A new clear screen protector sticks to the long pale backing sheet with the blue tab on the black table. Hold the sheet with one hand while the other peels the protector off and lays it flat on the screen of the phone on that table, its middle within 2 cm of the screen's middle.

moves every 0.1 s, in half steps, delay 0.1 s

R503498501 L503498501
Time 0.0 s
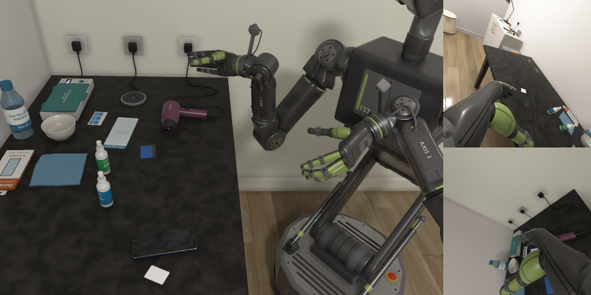C538 R482619511401503490491526596096t515488623i521606624m504606625r487607622l472604602e546684508 L555632421414539532524477594096t515512623i521394624m504394625r487393622l472396602e629644370

Rt507504501i500503499m500501500
Rt537527501i501509496m500509499r500504499
Rt557557487i503525486m500522495r499513495l497504497
Rt549581466i505530479m500538483r497528485l494509493
Rt509586453i504527478m500534480r496530480l490516486
Rt485559465i503515485m501521484l491516485
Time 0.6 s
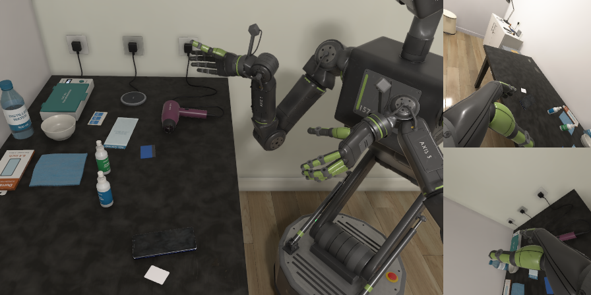C538 R482620511401503490491526596063t580558602i525632609m504639615r485629612l468609599e546684508 L555632421414539532524477594096t515512623i521394624m504394625r487393622l472396602e629644370

Ri501505495m501508492r498509492l495507493
Rt488508497i499500500m500501499l498502497
Rt495494506i493477517m499479514r500489509l499499501
Rt492479512i491443526m499426519r502449521l502477512
Rt483465510i493423518m501400484r505410499l510438506
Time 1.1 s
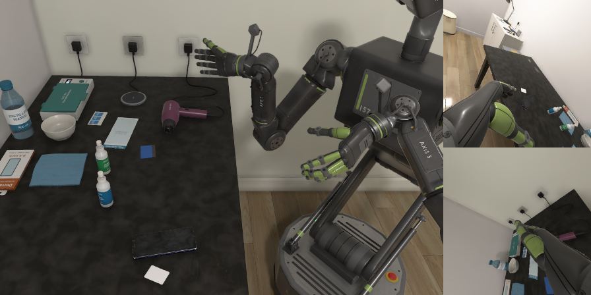C538 R482620511401503490491526596018t557597581i521623615m504637615r483634607l461617592e546684508 L555632421414539532524477594096t515512623i521394624m504394625r487393622l472396602e629644370

Rt471457500i498441504m503423455r506417459l515426476
Rt473464495i500469497m502468456r506454447l511451456
Rt483479494i500491498l507484468
Rt492492495m500499494l503499488
Rt497498498i500497499l501500495
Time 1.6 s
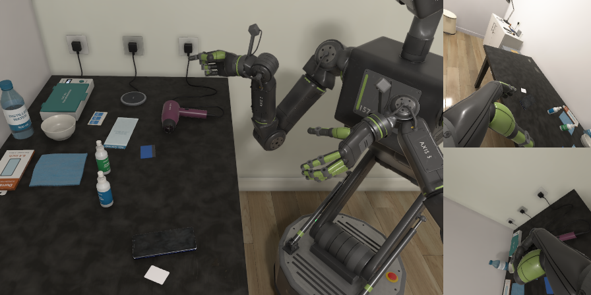C538 R482620511401503490491526596000t524547583i516553626m506544576r490540568l477538564e546684508 L555632421414539532524477594096t515512623i521394624m504394625r487393622l472396602e629644370

Rt498499499i501496499 Lt507496501i500497499m500499500
Rt498498499i501496499 Lt537474501i501491496m500491499r500496499
Lt557443487i503475486m500478495r499487495l497496497
Lt549419466i505470479m500462483r497472485l494491493
Lt509414454i504473478m500465480r496470480l490484486
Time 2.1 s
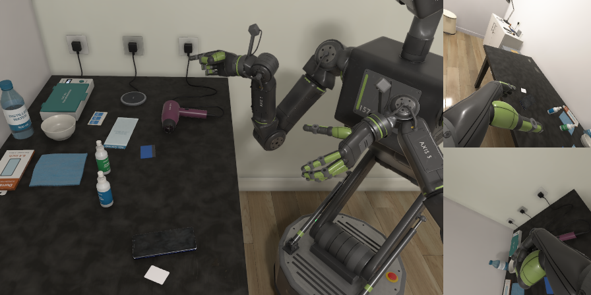C538 R482620511401503490491526596000t521544581i517548625m506543575r490540567l478538560e546684508 L555632421414539532524477594081t566473618i523378616m504377622r487383618l470394602e629644370

Lt485441465i503485485m501479484l491484485
Lt479471484m501492492r498490491l494490489
Lt488491496m500497497r499495495
Lt492496499m500497496l499497496
R499500498504500503500 L500500500497502499500m500497496l499497497
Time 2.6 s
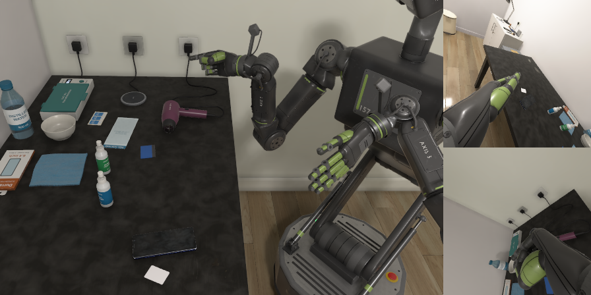C538 R482620511401503490491526596000t521544580i518548625m506543575r490540567l478538560e546684508 L555632421414539532524477594030t559399576i526360601m504347603r483355598l461380589e629644370

R494506494510498506500 L499502498496506497500m500500499
R490516490517496509500 L498504497495512496500t500499499l499498497
R485522485523494512500 L495504496492516493500t500499498l500498497
R481528483527492515500 L493506495489518492500l500500499
R479532482529492516500 L491508496489520492500
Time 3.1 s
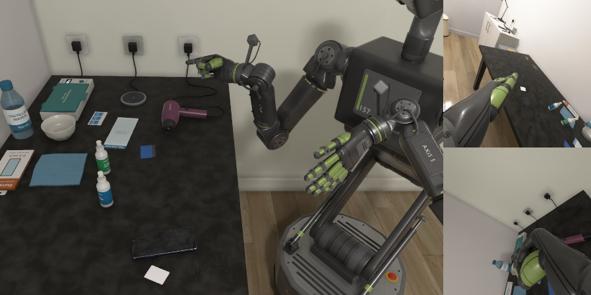C538 R479624508401497487487511598000t521544580i518548625m506543575r490540567l478538560e553690519 L554634420419545538533481593028t555396575i527360601m504347602r483355597l460377585e634643368

R476534486532490517500 L490508494489520492500
R477534488532488517500 L492508493488520491500
R477534488531488515500 L492508493486520492500i500497496
R475534489531488515500 L490508494486520492500
R476534490531486515500 L490508494488520491500
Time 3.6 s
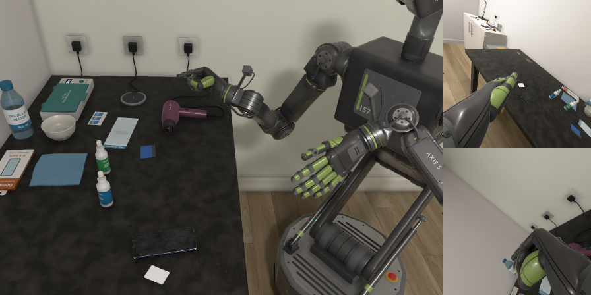C538 R472633504404488475478479595000t521544580i518548625m506543575r490540567l478538560e560692540 L551637419431556547549488586028t555396574i526360601m504347602r483355597l460378585e639641366

R477532492530486513500 L490508494489522492500e514484492
R476530495530486513500 L492510493489520492500
R477530497530484513500 L492510493488520491500
R478528498529484511500 L491508496488520491500
R478526498531484510500e491464558 L491508496488520491500
